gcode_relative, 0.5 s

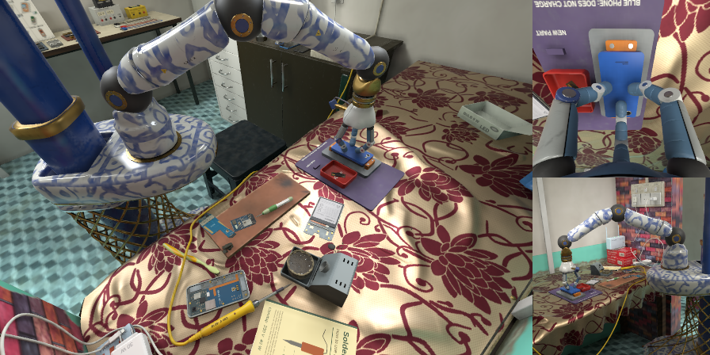R 659 -7 57, 0 0 -100, 99 16 0, 26, tips 0 -24 145, 17 10 144, -17 10 144. Base. Camera 385 -590 541, 0 71 -71, 100 -6 -6

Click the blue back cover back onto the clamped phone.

G91 G1 X-11.1 Y-0.7 Z50.8 A-0.4 B-13.9 C-0.2 S102.9
M100 (thumb) 0.0 -30.5 0.7
M100 (index) 27.5 16.1 1.3
M100 (middle) -27.2 15.8 1.3
